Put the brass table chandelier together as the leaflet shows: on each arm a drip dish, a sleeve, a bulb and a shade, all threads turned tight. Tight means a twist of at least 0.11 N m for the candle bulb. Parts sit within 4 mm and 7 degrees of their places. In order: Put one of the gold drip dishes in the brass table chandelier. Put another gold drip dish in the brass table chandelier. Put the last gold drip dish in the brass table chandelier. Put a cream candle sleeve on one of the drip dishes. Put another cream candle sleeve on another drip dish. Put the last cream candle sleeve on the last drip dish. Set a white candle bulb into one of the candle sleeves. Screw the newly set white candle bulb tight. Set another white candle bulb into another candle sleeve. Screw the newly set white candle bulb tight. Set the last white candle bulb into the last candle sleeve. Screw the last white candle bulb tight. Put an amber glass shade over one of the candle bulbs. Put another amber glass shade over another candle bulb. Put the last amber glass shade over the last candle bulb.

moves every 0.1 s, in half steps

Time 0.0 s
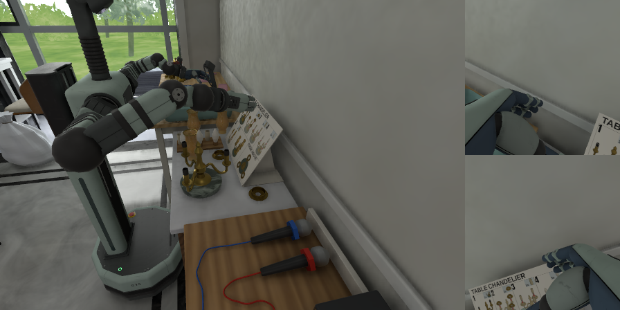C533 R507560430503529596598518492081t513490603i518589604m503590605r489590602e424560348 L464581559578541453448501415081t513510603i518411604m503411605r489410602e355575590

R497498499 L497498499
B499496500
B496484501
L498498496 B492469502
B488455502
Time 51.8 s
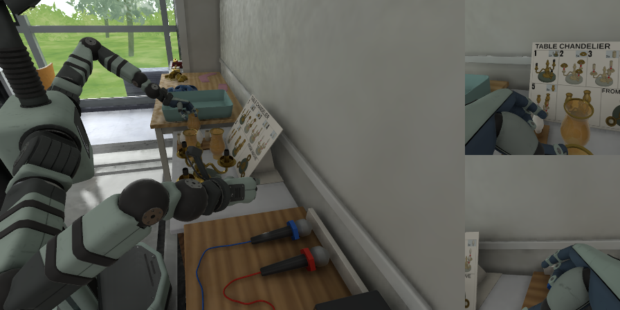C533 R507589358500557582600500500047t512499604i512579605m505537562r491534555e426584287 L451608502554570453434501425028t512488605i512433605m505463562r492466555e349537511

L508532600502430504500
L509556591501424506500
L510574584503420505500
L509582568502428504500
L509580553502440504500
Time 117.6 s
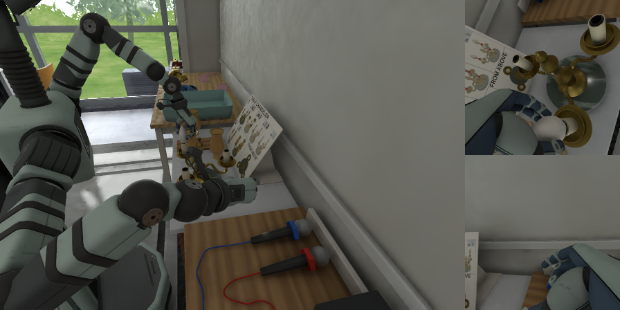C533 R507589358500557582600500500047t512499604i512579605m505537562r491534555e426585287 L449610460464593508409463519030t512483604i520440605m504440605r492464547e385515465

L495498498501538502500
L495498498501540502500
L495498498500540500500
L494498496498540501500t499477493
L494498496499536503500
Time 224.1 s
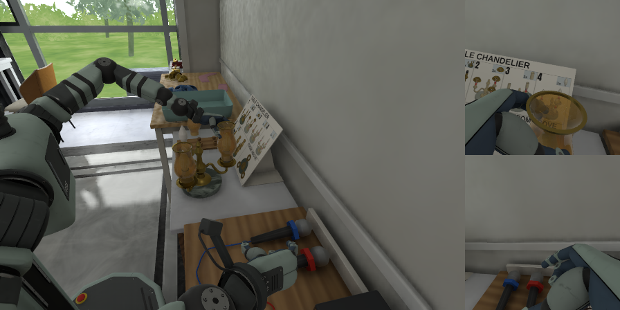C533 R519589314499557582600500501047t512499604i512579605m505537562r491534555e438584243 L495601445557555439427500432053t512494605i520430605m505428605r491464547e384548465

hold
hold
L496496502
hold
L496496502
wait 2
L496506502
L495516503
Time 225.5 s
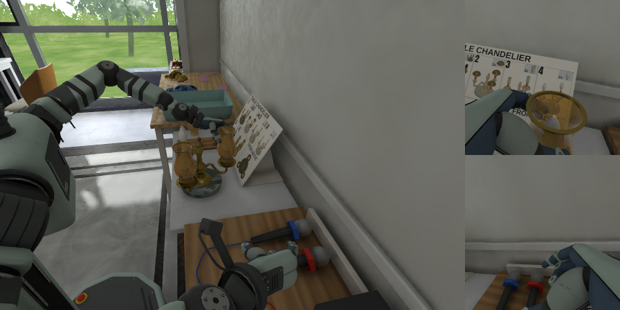C533 R519589314499557582600500501047t512499604i512579605m505537562r491534555e438584243 L495606445557555439427500432053t512494605i520430605m505428605r491464547e385551466

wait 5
Lt501494500i500503500m500503500
Lt499500500i499500500m500501500
Lt500501500i500499500m500499500
L496496502m500499500
L486486513t500501500i500499500m500499500
L474472525i500499500m500499500
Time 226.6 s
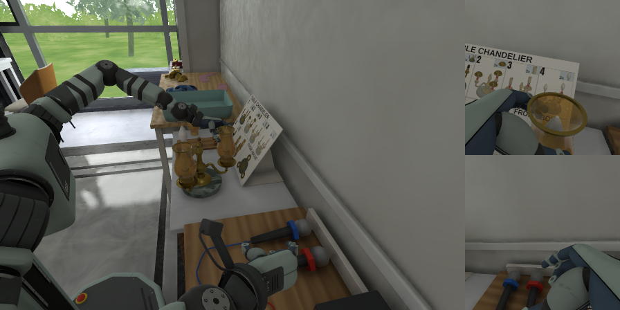C533 R519589314499557582600500501047t512499604i512579605m505537562r491534555e438584243 L493605447557555439427500432057t513497605i520428605m506426605r491464547e384551466

L464462536t500505500i500494500m500495500
L460462543500496500500t500502500i500496500m500498500r500501504
L451470556500488500500t500504500i500493500m500495500r501502505e443494515
L445484572500476500500t500506500i500493500m500494500r501502506e438502518
L437504588499466498500i500493500m500493500r500501504
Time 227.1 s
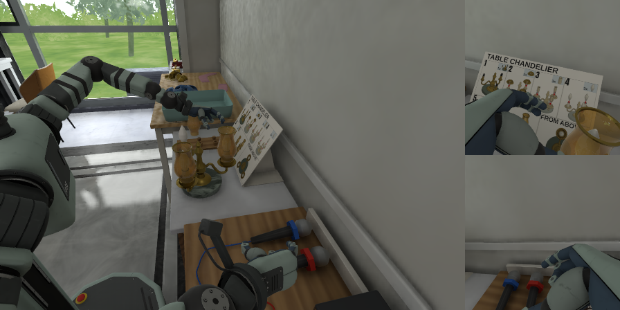C533 R519589314499557582600500501047t512499604i512579605m505537562r491534555e438585243 L482598462564555446436500423071t513503605i520419606m506419605r492466553e369548470

L431518598499456498500r500500503
L428524606499448498500r500500502
L427520609499442498500
L427518609499438498500
L430514607499438498500
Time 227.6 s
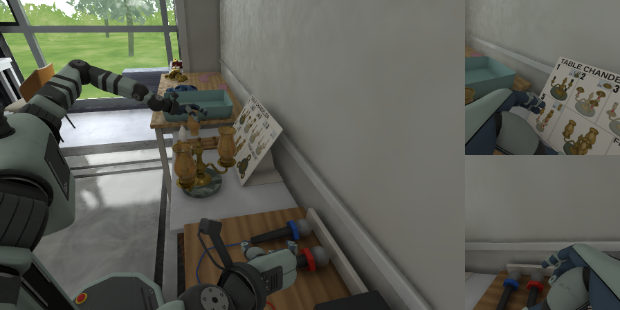C533 R519589314499557582600500501047t512499604i512579605m505537562r491534555e438584243 L464604491583553483480500402077t513505605i520417605m506416605r492466555e354552473

L430516607499436498500
L433516608501434497500e505508502
L432522606501434497500
L434530605501438497500
L438540604501440497500
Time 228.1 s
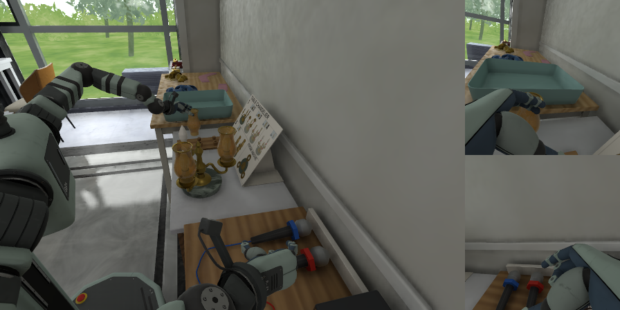C533 R519589314499557582600500501047t512499604i512579605m505537562r491534555e438584243 L448609517581552526531500405077t513505605i520417605m506416605r492466555e355554473

L440550600501444497500
L447554590502452499500
L453556579502460499500
L463546559502472499500
L474534539500482500500
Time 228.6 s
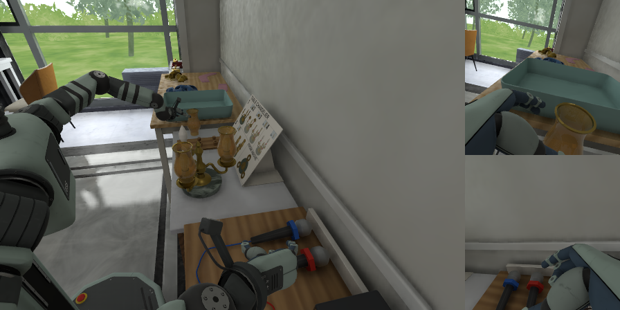C533 R519589314499557582600500501047t512499604i512579605m505537562r491534555e438584243 L435622540566550556565500424077t513505605i520417605m506416605r492466555e367562474

L485518520500490500500
hold
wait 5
L499500498
hold
hold
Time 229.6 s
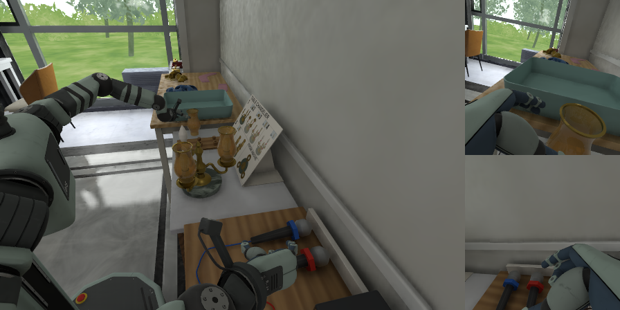C533 R519589314499557582600500501047t512499604i512579605m505537562r491534555e438584243 L433625543563550559568500427077t513505605i520417605m506416605r492466555e370564474

hold
L502506510
L509512520
L518518525
L523520527
L526522528
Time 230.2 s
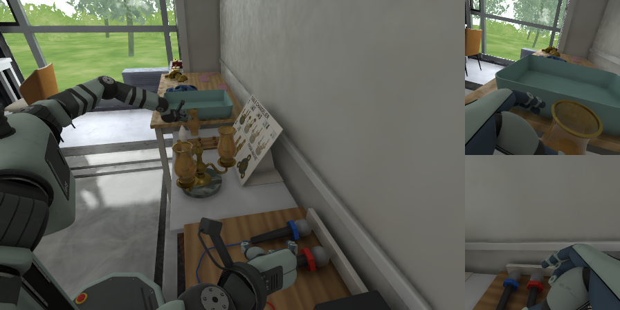C533 R519589314499557582600500501047t512499604i512579605m505537562r491534555e438584243 L436628547563550559568500427077t513505605i520417605m506416605r492466555e375567472

L528524527
L523518522
L516512515
L506504508
hold
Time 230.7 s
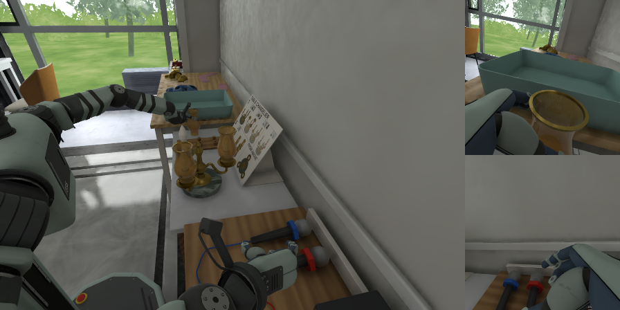C533 R519589314499557582600500501047t512499604i512579605m505537562r491534555e438584243 L442633553563550559568501427077t513505605i520417605m506416605r492466555e384573470

hold
L497500499
Lt500498500i500501500m500501500
Lt500495500i500505500m500505500
Lt500492500i500508500m500508500
Lt500490500i500510500m500511500
Lt499489500i500511500m500511500
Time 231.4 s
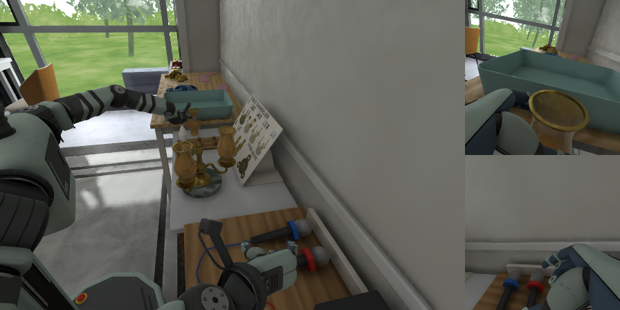C533 R519589314499557582600500501047t512499604i512579605m505537562r491534555e438584243 L442633553563550559568501427062t513498605i520424606m506423605r492466555e384574470

Lt499489500i500510500m500511500
Lt500499500i500498500m499500500
Lt500494500i500498500m499501499r500500499
Lt501489500i499500500m499503499r500500497
Lt500490500m500505499
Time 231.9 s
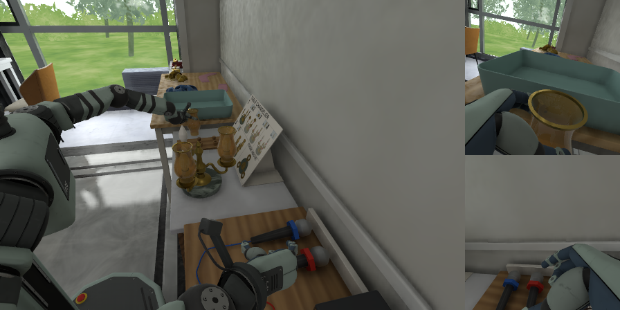C533 R519589314499557582600500501047t512499604i512579605m505537562r491534555e438584243 L442633553563550559568501427054t513494605i520428606m505426605r492466553e384574470

Lt500489499i500505499m500508499
Lm500509499r500500498
L497494499i500505500r500500498
L498472496t500489499r500500498
L501444493
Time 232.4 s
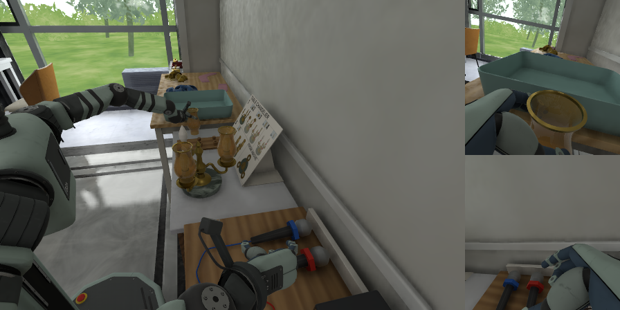C533 R519589315499557582600500501047t512499604i512579605m505537562r491534555e438585243 L442631553563551559568501427053t513494604i520430605m505427605r492466551e383572470

L511412482r500500498
L521392468
L527380459
L529378454t501488500r500499499
L533380452
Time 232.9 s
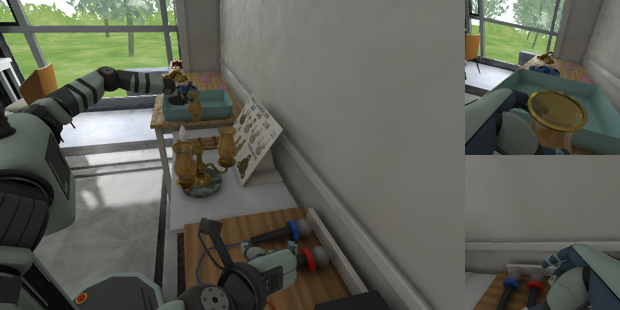C533 R519589314499557582600500501047t512499604i512579605m505537562r491534555e438585243 L448604545563550559568500427053t512494604i520430606m505427605r492466549e381557469

L534382449
L531392442
L528400432500502500500r500499499
L526414422500516500500e491460486
L521426417500530500500
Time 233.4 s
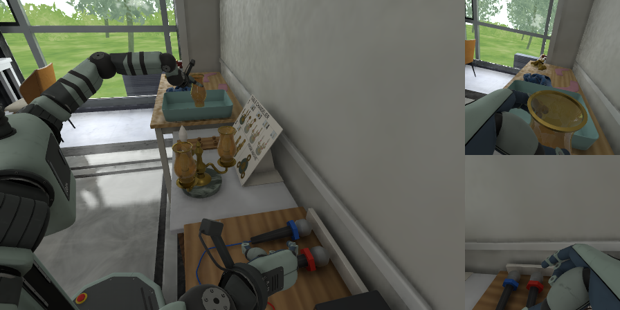C533 R519589314499557582600500501047t512499604i512579605m505537562r491534555e438585243 L458576526567550554563501422053t513494605i520430606m505427605r492465547e383543463

L514440410500540500500
L512452402499548498500
L512470393499556498500
L509482386500562500500
L504492379500568500500
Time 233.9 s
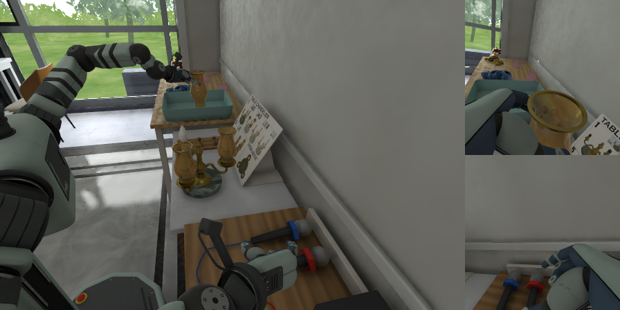C533 R519589314499557582600500501047t512499604i512579605m505537562r491534555e438585243 L462567498585550518520501402053t513494605i520430606m505427605r492465547e364538466

L500498377500570500500
L496500376499570498500
L490498377499570498500e436546519
L481498377500568500500e445546514
L473500380500564500500
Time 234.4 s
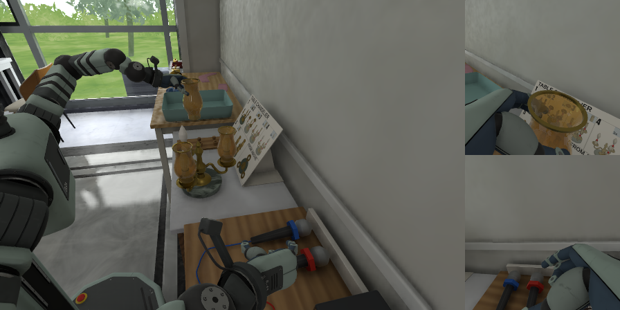C533 R519589314499557582600500501047t512499604i512579605m505537562r491534555e438584243 L460567464580550466461501408053t513494605i520430606m505427605r492465547e346548471

L467500390498554501500
L464498402497544499500
L468498425499532498500
L477498449500520500500
L486498475500510500500
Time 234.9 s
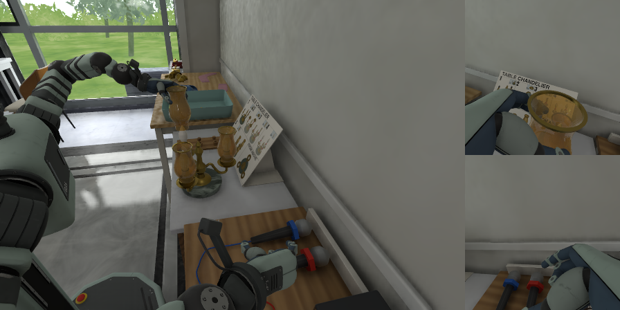C533 R519589314499557582600500501047t512499604i512579605m505537562r491534555e438584243 L452567443566550444435500424053t513494605i520430606m505427605r492465547e339552471

L494498492
hold
hold
L494500525
L488504550
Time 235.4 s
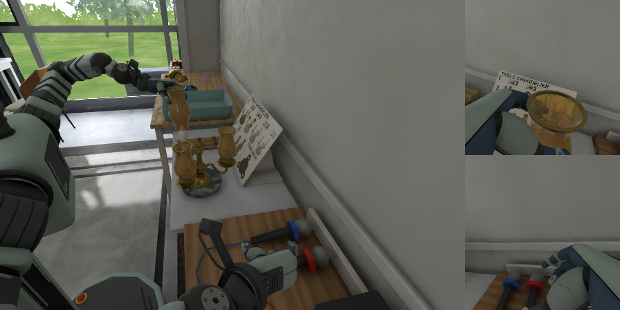C533 R519589314499557582600500501047t512499604i512579605m505537562r491534555e438584243 L452567446566550444435500424053t513494605i520430606m505427605r492465547e338553471

L484508571499500503500
L483510574
L486516561501500502500
L491522542
L496530520
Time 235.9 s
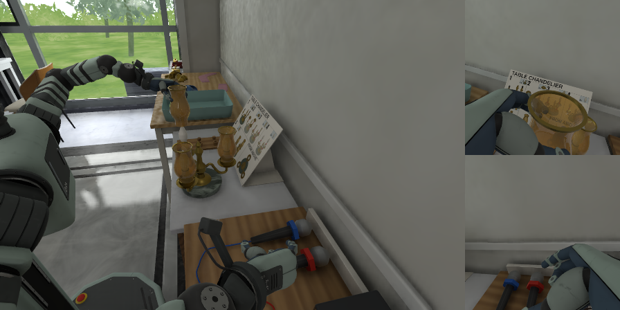C533 R519589314499557582600500501047t512499604i512579605m505537562r491534555e438584243 L449572460565551443434499425053t513494605i520430606m505427605r492465547e333560471

L496538506
L497550499
L497562499
L497572499
L497576499
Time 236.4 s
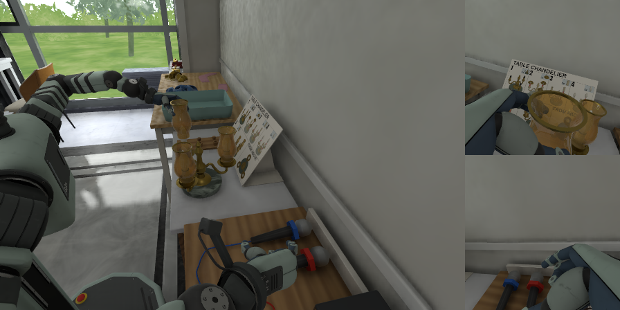C533 R519589314499557582600500501047t512499604i512579605m505537562r491534555e438584243 L449587461565551443434499425053t513494605i520430606m505427605r492465547e331565471

L497574499
L497566499
L497550499
L497534499
L498516501
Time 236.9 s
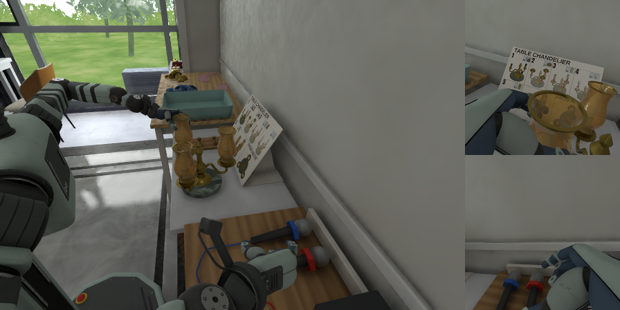C533 R519589314499557582600500501047t512499604i512579605m505537562r491534555e438584243 L449601461565551443434499425053t513494605i520430606m505427605r492465547e331569472

hold
hold
hold
L496508495
L497518493
L496522495
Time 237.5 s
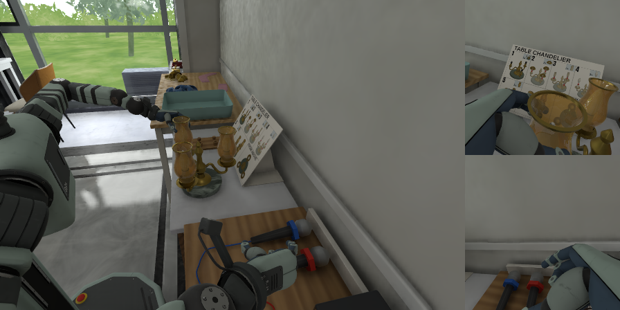C533 R519589314499557582600500501047t512499604i512579605m505537562r491534555e438584243 L449604460565551443434499425053t513494605i520430606m505427605r492465547e331569472

L497518499
L498510501
hold
hold
hold
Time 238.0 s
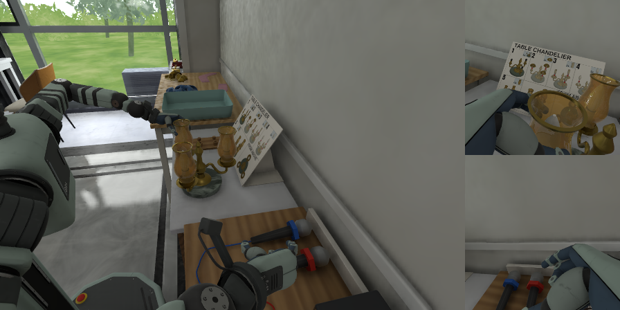C533 R519589314499557582600500501047t512499604i512579605m505537562r491534555e438584243 L449606460565551443434500425053t512494605i520430606m505427605r492465547e331569472

L497500499t501494500i500502500m500504500
L497500499502500499500t500499500i500501500m500501500
Lt500501500i500499500m500499500
L496496500500500500500i500499500
L484486509t500501500i500498500m500499500
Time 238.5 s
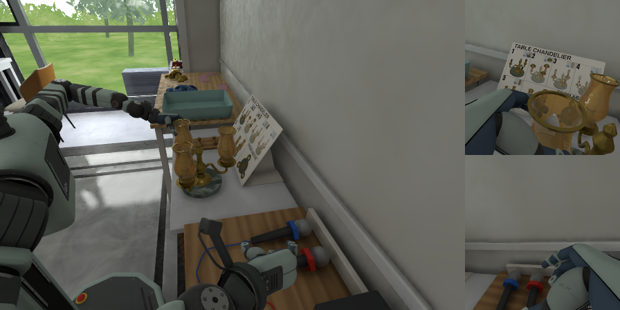C533 R519589314499557582600500501047t512499604i512579605m505537562r491534555e438584243 L448606460565551443434500425056t512496605i520428606m505425605r492465547e331570472

L472474521t500501500m500499500
L461464531t500505500i500495500m500495500
L457460535t500507500i500491500m500493500r500501504
L447456542r500502505
L436452547r500501506
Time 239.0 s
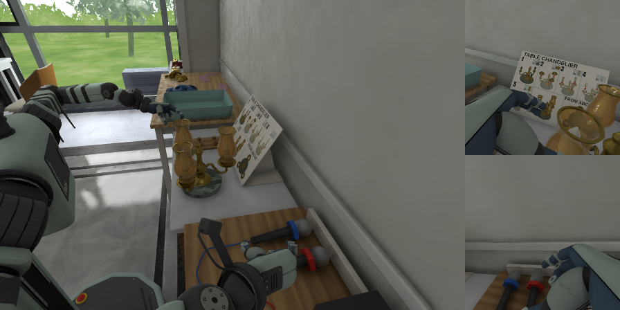C533 R519589314499557582600500501047t512499604i512579605m505536562r491534555e438584243 L437596469565551444434500425071t512502605i520419606m505419605r492466551e321574468

L428454549r500501505
L426460545r500500503
L442470536r500500502
L459478526
L479488512
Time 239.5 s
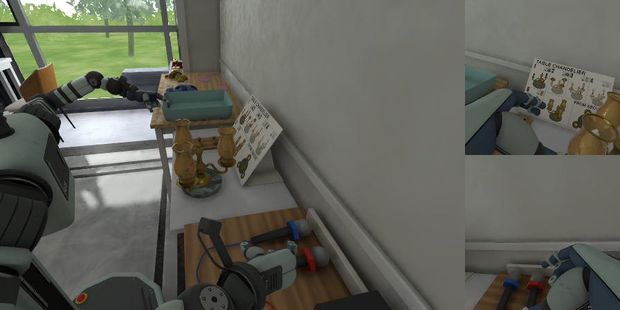C533 R519589314499557582600500501047t512499604i512579605m505537562r491534555e439584243 L423588478565551443434500425072t512503605i520419606m505418605r492466555e313582462

hold
hold
hold
hold
hold
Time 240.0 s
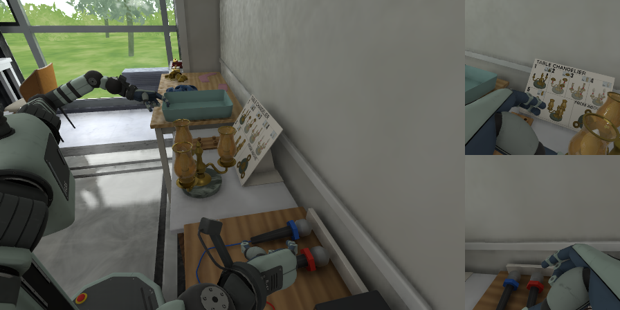C533 R519589314499557582600500501047t512499604i512579605m505537562r491534555e439584243 L423588479565551443434500425072t512503605i520419606m505418605r492466555e313582462

hold
hold
